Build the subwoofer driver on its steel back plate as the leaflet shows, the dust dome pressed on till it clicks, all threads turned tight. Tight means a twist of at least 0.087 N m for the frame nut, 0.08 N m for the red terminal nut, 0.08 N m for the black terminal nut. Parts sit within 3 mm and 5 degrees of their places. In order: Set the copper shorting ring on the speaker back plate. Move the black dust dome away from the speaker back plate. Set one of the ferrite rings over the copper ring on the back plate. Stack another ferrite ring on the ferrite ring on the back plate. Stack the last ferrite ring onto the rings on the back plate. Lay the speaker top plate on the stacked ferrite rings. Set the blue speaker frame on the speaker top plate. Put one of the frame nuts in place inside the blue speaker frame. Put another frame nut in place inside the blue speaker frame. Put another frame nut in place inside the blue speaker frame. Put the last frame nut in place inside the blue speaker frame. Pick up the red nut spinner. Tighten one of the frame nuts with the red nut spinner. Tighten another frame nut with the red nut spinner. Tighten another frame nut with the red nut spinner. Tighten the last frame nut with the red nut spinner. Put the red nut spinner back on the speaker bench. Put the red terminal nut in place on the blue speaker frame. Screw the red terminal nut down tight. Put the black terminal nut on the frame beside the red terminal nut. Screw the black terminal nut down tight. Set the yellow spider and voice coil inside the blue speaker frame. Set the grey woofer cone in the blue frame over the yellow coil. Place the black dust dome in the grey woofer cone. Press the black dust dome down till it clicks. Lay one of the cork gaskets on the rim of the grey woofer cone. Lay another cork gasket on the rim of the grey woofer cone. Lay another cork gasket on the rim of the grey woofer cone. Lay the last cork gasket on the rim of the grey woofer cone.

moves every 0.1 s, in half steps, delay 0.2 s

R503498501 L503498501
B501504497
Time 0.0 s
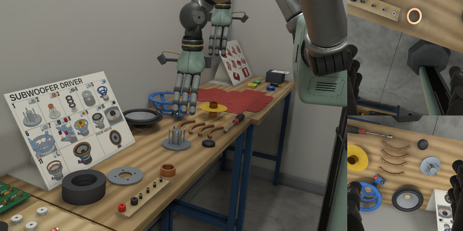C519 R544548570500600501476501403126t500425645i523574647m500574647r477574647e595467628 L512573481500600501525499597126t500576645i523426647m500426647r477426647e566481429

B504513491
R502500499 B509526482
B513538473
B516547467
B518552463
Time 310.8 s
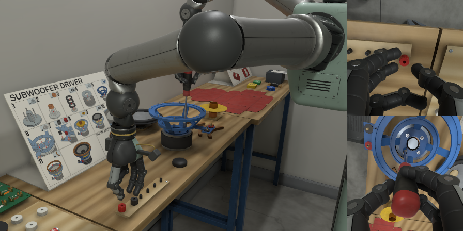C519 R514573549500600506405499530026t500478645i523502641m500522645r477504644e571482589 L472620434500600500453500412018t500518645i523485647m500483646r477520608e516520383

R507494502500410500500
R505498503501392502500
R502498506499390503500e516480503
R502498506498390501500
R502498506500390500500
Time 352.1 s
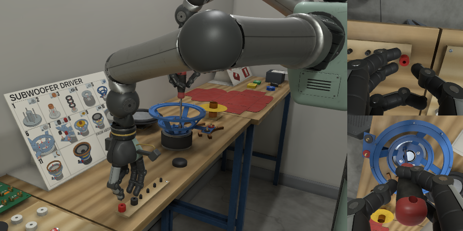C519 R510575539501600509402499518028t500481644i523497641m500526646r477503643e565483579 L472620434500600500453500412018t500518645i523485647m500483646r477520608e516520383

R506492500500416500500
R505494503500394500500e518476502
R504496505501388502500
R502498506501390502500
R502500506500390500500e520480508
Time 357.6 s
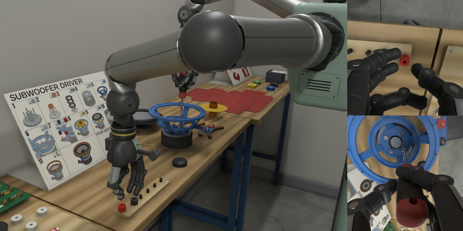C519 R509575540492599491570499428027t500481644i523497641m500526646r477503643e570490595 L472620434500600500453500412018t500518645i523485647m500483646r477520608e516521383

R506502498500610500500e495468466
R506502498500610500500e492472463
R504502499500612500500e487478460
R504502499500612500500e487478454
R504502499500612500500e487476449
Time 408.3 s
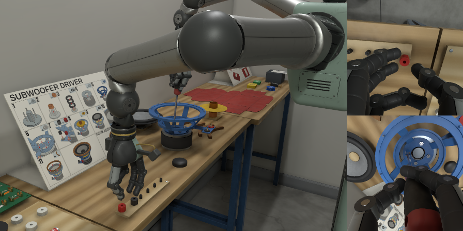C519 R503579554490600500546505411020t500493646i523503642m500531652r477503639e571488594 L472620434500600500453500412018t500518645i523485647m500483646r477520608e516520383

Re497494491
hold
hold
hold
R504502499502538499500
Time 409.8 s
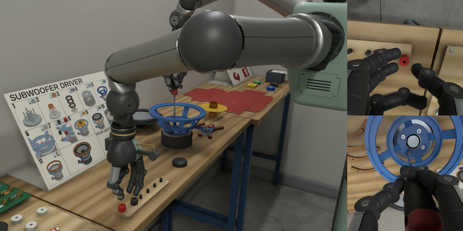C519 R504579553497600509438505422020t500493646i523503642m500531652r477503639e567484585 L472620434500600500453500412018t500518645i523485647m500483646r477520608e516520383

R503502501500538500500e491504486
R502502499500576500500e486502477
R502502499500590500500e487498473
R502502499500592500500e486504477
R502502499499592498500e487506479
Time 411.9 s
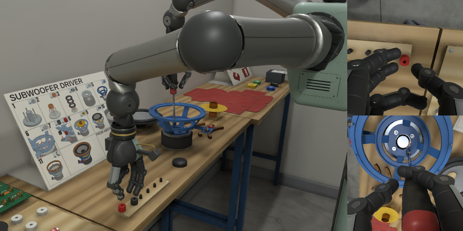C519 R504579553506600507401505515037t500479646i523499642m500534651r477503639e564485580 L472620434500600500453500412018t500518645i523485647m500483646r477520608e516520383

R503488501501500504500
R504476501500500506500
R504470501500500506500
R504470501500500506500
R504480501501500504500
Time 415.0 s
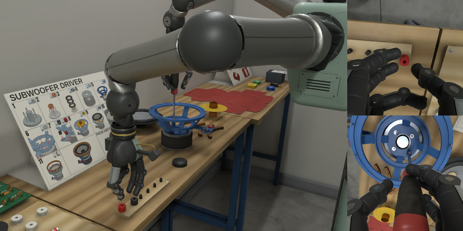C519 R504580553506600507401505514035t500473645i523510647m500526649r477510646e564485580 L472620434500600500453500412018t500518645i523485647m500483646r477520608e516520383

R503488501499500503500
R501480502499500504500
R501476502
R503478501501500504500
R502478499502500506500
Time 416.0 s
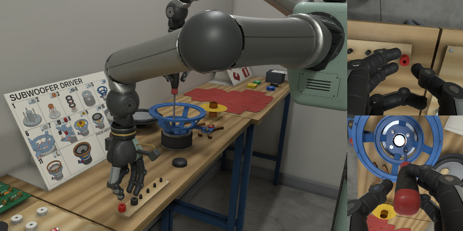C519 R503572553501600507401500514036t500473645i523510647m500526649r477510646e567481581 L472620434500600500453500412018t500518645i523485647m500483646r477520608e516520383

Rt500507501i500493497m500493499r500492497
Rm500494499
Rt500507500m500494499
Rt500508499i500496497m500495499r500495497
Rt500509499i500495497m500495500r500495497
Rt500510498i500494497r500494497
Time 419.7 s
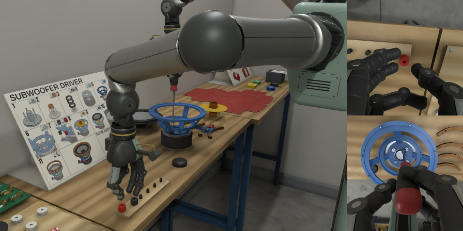C519 R502570553508600498519500598025t500481646i523501642m500523650r477500641e571470571 L472620434500600500453500412018t500518645i523485647m500483646r477520608e516520383

R508498497501386502500
R508496497500390500500
R508496499500418500500
R504498501500462500500
R503498501500490500500
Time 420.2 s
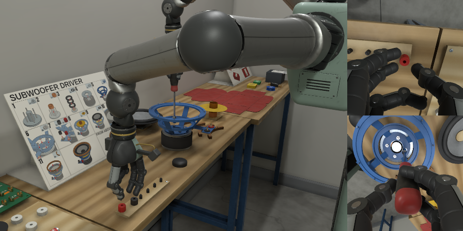C519 R503570552506600505428500569025t500481646i523501642m500523650r477500641e572466565 L472620434500600500453500412018t500518645i523485647m500483646r477520608e516520383

hold
hold
hold
hold
hold
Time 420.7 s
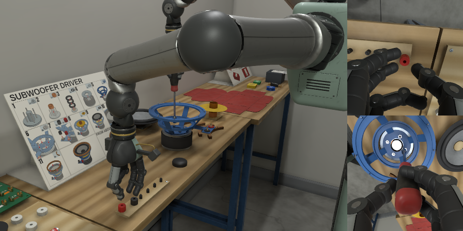C519 R502570552506600506425500566025t500481646i523501642m500523650r477500641e572466564 L472620434500600500453500412018t500518645i523485647m500483646r477520608e516520383

R510504505500500506500
R515510506501500510500
R512506504501500508500
hold
hold
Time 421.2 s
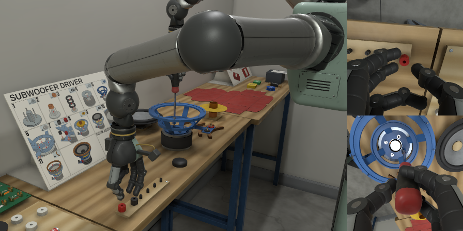C519 R504571553501600506425496566025t500481646i523501642m500523650r477500641e575465567 L472620434500600500453500412018t500518645i523485647m500483646r477520608e516520383

hold
hold
hold
R505500503
R504504501502508499500
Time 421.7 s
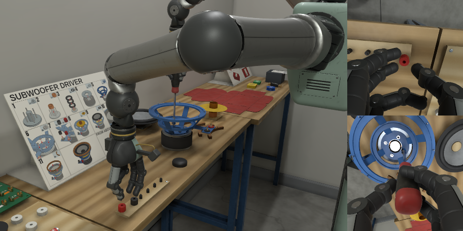C519 R504571553500600506425496566025t500481646i523501642m500523650r477500641e575465567 L472620434500600500453500412018t500518645i523485647m500483646r477520608e516520383

R502508499502542499500
R499508498500580500500
R498506501500598500500
R499502503500600500500
R501500504500600500500
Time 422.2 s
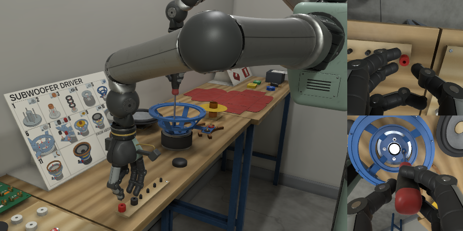C519 R503573552504600506466496594025t500481646i523501642m500523650r477500641e571469570 L472620434500600500453500412018t500518645i523485647m500483646r477520608e516520383

R501498504500592500500
R501498502500560500500
R503500501500520500500
hold
R504498501500500500500
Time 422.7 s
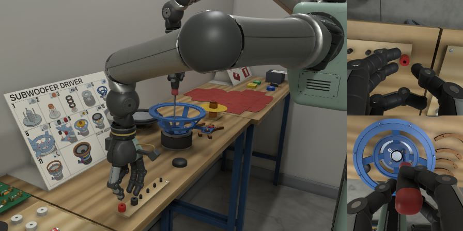C519 R503573553507600502530496595025t500481646i523501642m500523650r477500641e569475575 L472620434500600500453500412018t500518645i523485647m500483646r477520608e516520383

hold
hold
R503500501500528500500
R501502504500558500500
R502502506500568500500
R501500504500562500500
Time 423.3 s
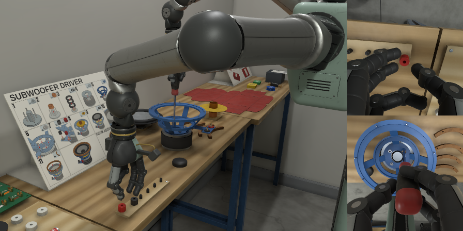C519 R502574553507600501550496587025t500481646i523501642m500523650r477500641e568477577 L472620434500600500453500412018t500518645i523485647m500483646r477520608e516520383

R503498501500540500500
hold
hold
hold
hold
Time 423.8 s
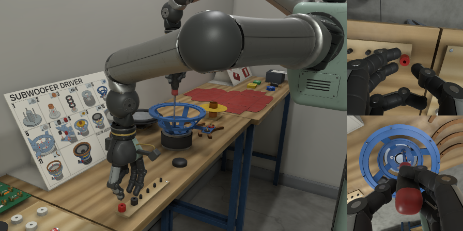C519 R502574553507600498574496568025t500481646i523501642m500523650r477500641e568479580 L472620434500600500453500412018t500518645i523485647m500483646r477520608e516520383

R503500503500530500500
R504502505500558500500
R504502507500566500500
R504502505500564500500
R503502503499540498500
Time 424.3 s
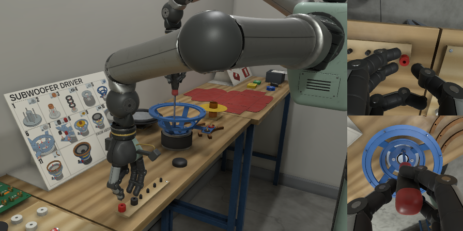C519 R502574554506600496592496539025t500481646i523501642m500523650r477500641e568482584 L472620434500600500453500412018t500518645i523485647m500483646r477520608e516520383

R503502501500514500500
hold
hold
hold
R506502504499530498500
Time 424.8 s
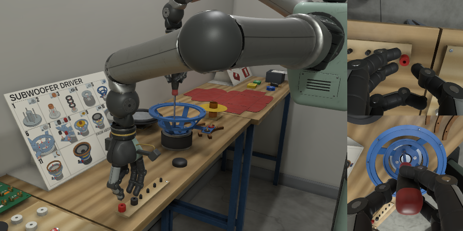C519 R502574554505600495597496522025t500481646i523501642m500523650r477499641e568484585 L472620434500600500453500412018t500518645i523485647m500483646r477520608e516520383

R506502506499558498500e502508512
R504502507500566500500e506502513
R506502504500562500500e504508513
R505502503500540500500t500509499i500499500r500504502
R504502501500516500500r500507503
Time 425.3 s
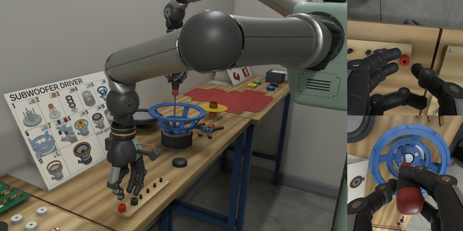C519 R502574555503600493597496477025t500482646i523501642m500524650r477498640e569485589 L472620434500600500453500412018t500518645i523485647m500483646r477520608e516520383

Rr500507503
Rt500511497i500498499r500506503
Rt500513495m500492498r500503502
Rt500514494r500500501
R503502503500504500500
R505502503500528500500
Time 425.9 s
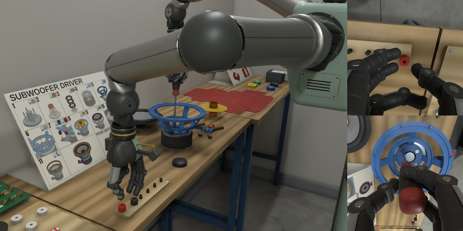C519 R502574554502600493595496470025t500485646i523503643m500527651r477505644e569485590 L472620434500600500453500412018t500518645i523485647m500483646r477520608e516520383

R506500504500554500500e504500507
R508500504500566500500t500502499r500496498
R507500502500564500500i500498499
R505500503500540500500t500502499i500501501m500491498r500495497
R505500503500516500500t500504499i500504502r500495497
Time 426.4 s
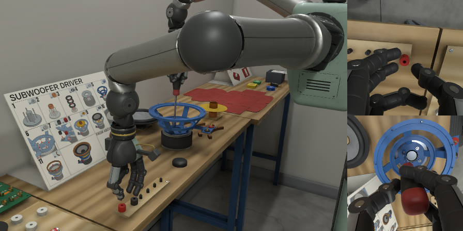C519 R503574555499600492577496436025t500486645i523500641m500528651r477504644e571487593 L472620434500600500453500412018t500518645i523485647m500483646r477520608e516521383

Rt500507498r500494497
Rt500509498i500505502r500494497
hold
hold
R504500501500530500500e501492496
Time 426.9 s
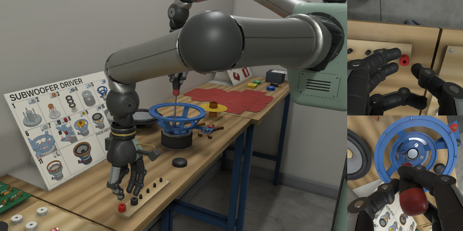C519 R503574555499600493568495427025t500486646i523501642m500528650r477502643e571487593 L472620434500600500453500412018t500518645i523485647m500483646r477520608e516520383

R506500500500560500500e504490499
R507500502500570500500
R507500502500562500500e502504506
R505500503500540500500e501496497
hold
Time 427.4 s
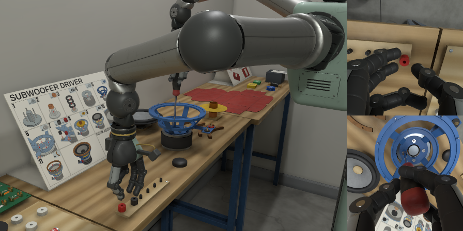C519 R503574555496600494529495404025t500487646i523500642m500529650r477502642e572486594 L472620434500600500453500412018t500518645i523485647m500483646r477520608e516520383

R504500499500504500500e498496494
Re498496494
hold
hold
R504500501500530500500
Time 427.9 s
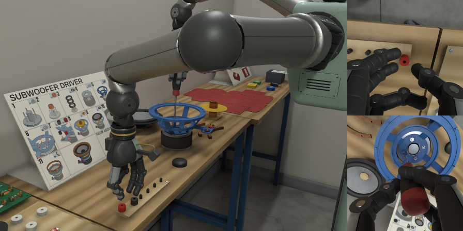C519 R504574555496600494523495403025t500487646i523500642m500529650r477502642e573484594 L472620434500600500453500412018t500518645i523485647m500483646r477520608e516520383

R506500500500560500500
R506500500500570500500e497510503
R506500500500564500500t500500498r500498499e500494494
R506498500500542500500m500493499
R504498501501518502500t500500497r500499499
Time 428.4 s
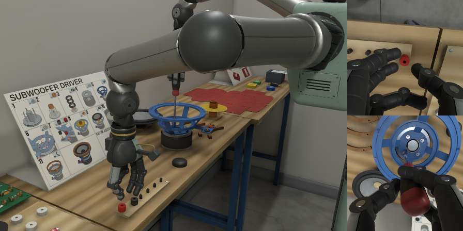C519 R504574555494600497478495403026t500486646i523500641m500530650r477501642e573485594 L472620434500600500453500412018t500518645i523485647m500483646r477520608e516520383

Rt500503497
R503498501t500506497
Rt500509498
hold
R503498501500506500500
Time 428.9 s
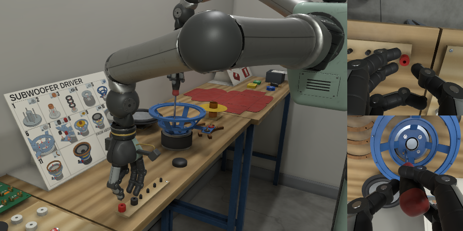C519 R504574555493600497471495405027t500485644i523501642m500530650r477502642e573485594 L472620434500600500453500412018t500518645i523485647m500483646r477520608e516520383

R504498501500530500500t500502501i500502501
R506498498500556500500t500503501i500501500m500493499e494496489
R506500498500566500500r500497498e494488483
R505500496501564502500t500506500i500501500
R504500499501540502500t500508498i500503502r500496498
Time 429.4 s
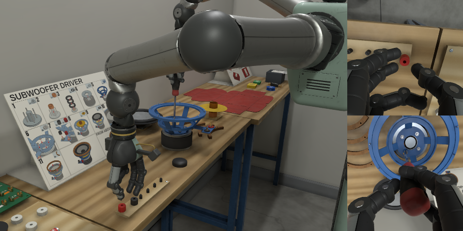C519 R505574555493600500440496420029t500485647i523500641m500532651r477503642e573484593 L472620434500600500453500412018t500518645i523485647m500483646r477520608e516520383

R503500501500516500500t500510495i500504502
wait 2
R504498501
hold
R504498501500506500500
R504498499500530500500e496486482
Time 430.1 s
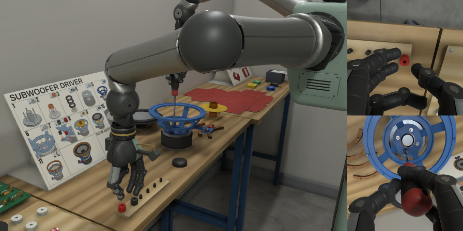C519 R505574554493600501427495432028t500486646i523500641m500533651r477504642e572485593 L472620434500600500453500412018t500518645i523485647m500483646r477520608e516520383

R503498497500556500500
R503498497502568499500e490492478
R501498497500564500500e492490477
R502498499500540500500t500499500m500492499r500499499
R504498501500516500500i500502501r500499499
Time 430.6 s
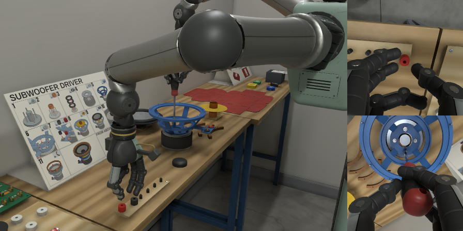C519 R505574554494600504406496467029t500488645i523500641m500534651r477501641e571482589 L472620434500600500453500412018t500518645i523485647m500483646r477520608e516520383

Rt500498500i500499499
Ri500501500
Rt500501499i500501500
Rt500504499i500501501
Rt500503499i500533511m500484495r500532511
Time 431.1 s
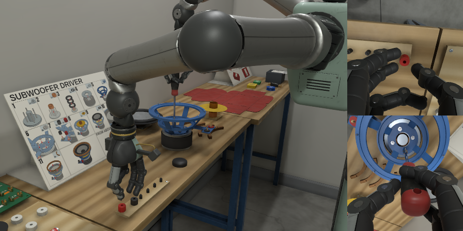C519 R505574554495600505402496478029t500484645i523502642m500531651r477500640e571482589 L472620434500600500453500412018t500518645i523485647m500483646r477520608e516520383

R503498501500494500500t500508497i500597490m500476492r500599492
R503498501500490500500t500512495i500586491m500470489r500588493
Rt500516493i500552487m500471489r500554488
R503498501501496502500i500508496m500472490r500509496
Rt500515494i500494503r500495503
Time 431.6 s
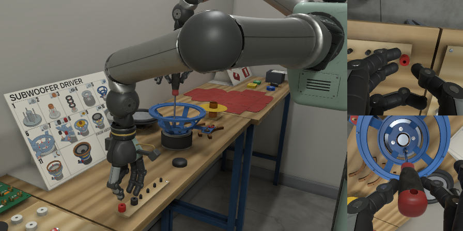C519 R505574554495600504404496474026t500484645i523587640m500528649r477586641e571482589 L472620434500600500453500412018t500518645i523485647m500483646r477520608e516520383

Rr500494503
Ri500495503r500494503
R504498501498500501500i500496502
hold
Li500499500m500499500r500500501
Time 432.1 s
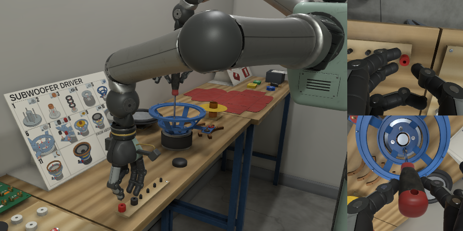C519 R505574554494600504404496473026t500484645i523580644m500528649r477580644e571482589 L472620434500600500453500412018t500518645i523485647m500483646r477520608e516520383

Lt500508503i500488503m500491503r500492516
Lt500523505i500460505m500474505r500457539
Lt500545503i500434495m500456502r500412537
Lt500550498i500429482m500453498r500394510
Lt500540495i500450479m500466495r500420489
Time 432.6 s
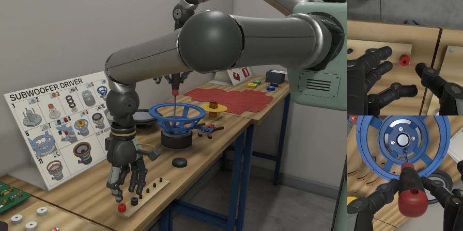C519 R505574554494600504404496473026t500484645i523579644m500528649r477579645e571482589 L472620434500600500453500412059t500536650i523450652m500460651r477485646e516520383

Lt500522495r500459483
Lt500510496i500489491r500484490
Li500494495m500498499r500488491
R503494501 Lt500501499m500501500
R503478501500488500500 Lt500497499m500505500
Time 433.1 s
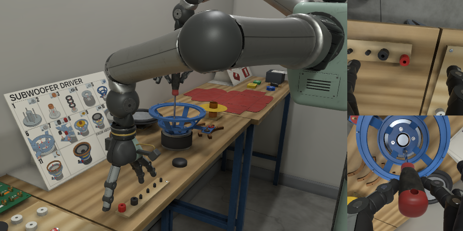C519 R505574554494600504404496473026t500484645i523579644m500528649r477579645e571482589 L472620434500600500453500412126t500573646i523400630m500426647r477402634e516520383

R503458501501480502500 Lt500493500m500508500
R503446501501486502500 Lt500490500m500510500
R504438501 Lt500490499m500510499
R504436501500498500500e515462476 Lt500491499m500511499
R507438502500496500500e523452469 Lt500493499m500511499
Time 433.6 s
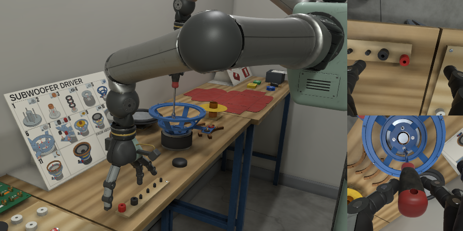C519 R505563554493600504407495463026t500484645i523579644m500528649r477579645e574476588 L472620434500600500453500412109t500564646i523398629m500438647r477398630e516520383

R518434511499480498500e533452480 Lt500494500m500511500
R539440521499462498500e545460502 Lt500494500m500511500
R568464538499438498500e562468534 Lt500493500m500511501
R591494552499418496500e572484558 Lt500492500m500511500
R594516555499404496500e570498565 Lt500491500m500512500
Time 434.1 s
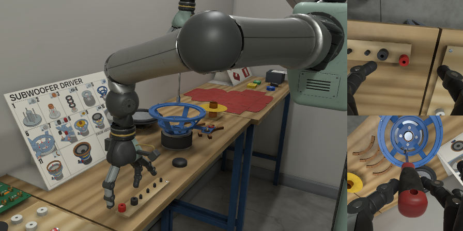C519 R513549558494600502422497438026t500484645i523579644m500528649r477579645e587464588 L472621434500600500453500412083t500555645i523398629m500454646r477398630e516520383

R592532553499396496500e568504557 Lt500491500m500512500
R585540545499394498500 Lt500491500m500512500
R579548541499394498500 Lt500491500m500505500
R579558541498392501500e546540562 Lt500491500m500505500
R575566542496394501500e542554568 Lt500491500m500504500
